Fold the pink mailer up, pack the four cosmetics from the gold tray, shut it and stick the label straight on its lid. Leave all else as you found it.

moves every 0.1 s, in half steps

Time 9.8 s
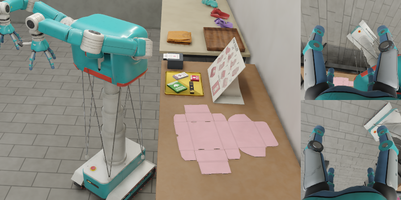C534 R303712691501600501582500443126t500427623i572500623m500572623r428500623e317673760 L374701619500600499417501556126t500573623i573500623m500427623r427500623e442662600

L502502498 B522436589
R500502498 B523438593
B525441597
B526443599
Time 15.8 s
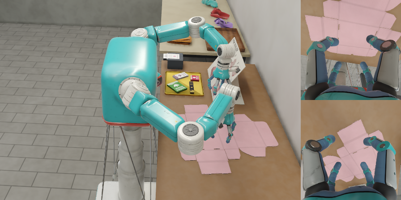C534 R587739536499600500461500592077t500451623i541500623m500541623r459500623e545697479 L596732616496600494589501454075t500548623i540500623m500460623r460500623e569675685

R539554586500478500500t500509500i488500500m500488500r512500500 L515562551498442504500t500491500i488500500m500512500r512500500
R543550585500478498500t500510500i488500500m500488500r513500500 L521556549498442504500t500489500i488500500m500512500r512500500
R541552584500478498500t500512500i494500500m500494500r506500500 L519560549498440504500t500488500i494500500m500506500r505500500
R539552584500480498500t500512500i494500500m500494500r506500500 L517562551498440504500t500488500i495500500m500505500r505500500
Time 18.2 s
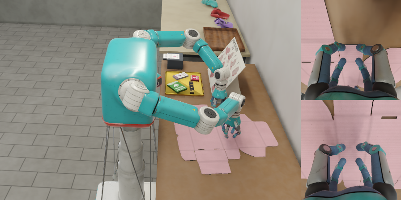C534 R612785589500600500425500566036t500475623i525500623m500525623r475500623e566720534 L608785648501599486566510575036t500525623i524500623m500476623r476500623e565702706

R498552500 L494544502
R500540500 L496534498
R498524500 L497518490
L497516482500500502500
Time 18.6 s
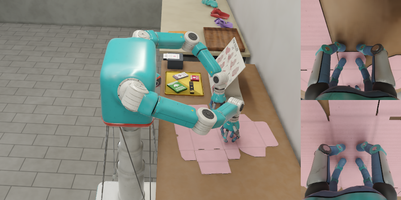C534 R612791589501600500424501566035t500475623i524500623m500524623r476500623e565723536 L607791648502599486566509575036t500525623i524500623m500476623r476500623e565706704

L501516478
Rm500501501 L499514478t500501501i502500501
Rt500499500i501500501r499500501 L499514482
Rm500502501 L497514482t500502501
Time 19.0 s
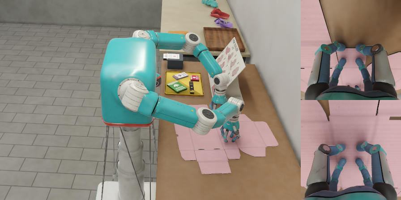C534 R612791589500600499424501566035t500475623i525500623m500524622r476500623e565723536 L608791645502599488566508575034t500523623i525500622m500476623r476500623e566706702

hold
hold
L495508486t500503502i500500502
Rm500502502 L495502488
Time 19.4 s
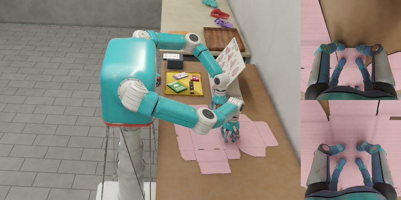C534 R613791589500600500424500565035t500475623i525500623m500524622r476500623e566723536 L608791645502599488566508575035t500524623i526500623m500476623r476500623e566706701

Rr498500501 L495496490492500502500i499500502
Ri501500502m500503502 L494492492488500501500
L498484492484500499500t500501500
Rt500499501 L501476490480498499500t500499499i495500499
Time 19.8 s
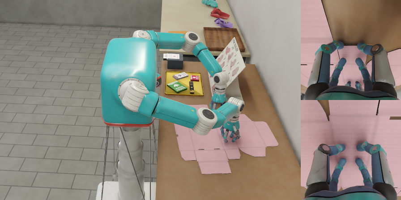C534 R613791589500600500424500565035t500475623i525500623m500524623r476500623e566723536 L607788644501598481566513574039t500528625i530500626m500476623r476500623e565706705

Rr497500502 L501472488478500499500i493500498
L499470484476500499500t500498498i491500497
L499470478472500498500t500498499i490500496e486498527
Rm500504503 L499472474470500500500i488500496
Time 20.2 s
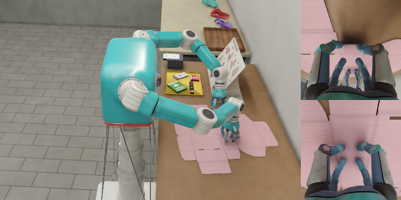C534 R613791589500600499424500565035t500475623i525500623m500524623r476500623e565722536 L607782643503594466566524571037t500526623i532500625m500475623r476500623e562705711

Rm500504502 L500474470468500500500i486500496
L500478464468498498500i485500496
Rr496500501 L500486458474498499500i485500496
Rm500505502 L503494454482498499500i485500496
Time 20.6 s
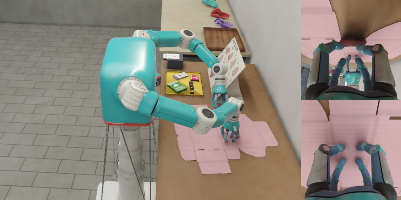C534 R613791589500600500424500565035t500475623i525500623m500524623r476500623e565722536 L607774638503586448567537565035t500524622i525500622m500475623r476500623e560707715

Rt500499500 L503508452i489500497
L499518450500500502500t500504503i500500501
Rr496500501 L495528452510502503500t500507504i506500503
Rm500506502 L500528456518500503500i511500505
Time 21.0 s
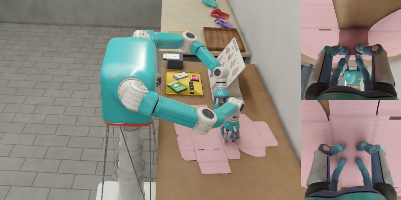C534 R613791589500600500424500565036t500475623i525500623m500524623r476500623e565722536 L608776628504586449566536565035t500524623i518500621m500475623r476500623e563708709

L504520460520500501500t500501500i509500503
Ri502500501r495500501 L502522462518500501500i507500502
L502526464518500501500t500499499i505500501
L504530464518500501500
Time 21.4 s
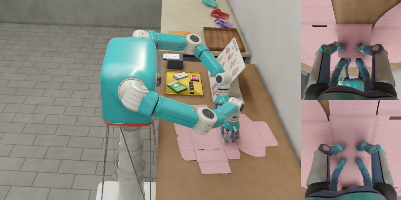C534 R613791589500600500424500565036t500475623i525500623m500524623r475500623e565722536 L608780620503592461566527570036t500525623i526500624m500475623r476500623e568707696

Ri502500502m500507502r496500502 L504532470514500501500
Rr496500502 L501534478510500501500
L501536486506500500500
Rm500507503 L503536490i499500500
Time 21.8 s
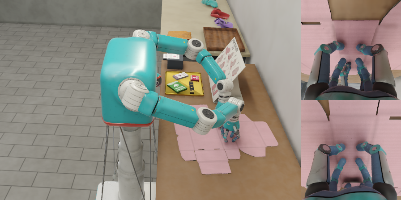C534 R613791589500600500424500565036t500475623i525500623m500524623r475500623e565722536 L609787615502595469566522572036t500525623i528500624m500475623r476500623e569709686

L502526496
hold
Rt500501500 Lt500501501i499500501
hold
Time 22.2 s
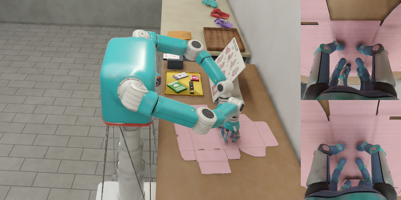C534 R613791589500600500424500565036t500474623i525500623m500524623r475500623e565722536 L609788615502595470566521572035t500524622i527500622m500475623r476500623e569710685

R498520494i503500502m500508503
R500496470504500500500 Li498500501
R502472436508500500500m500508502 Li498500502
R506464400512500501500i501500500m500502500r501500500 Lt500502502
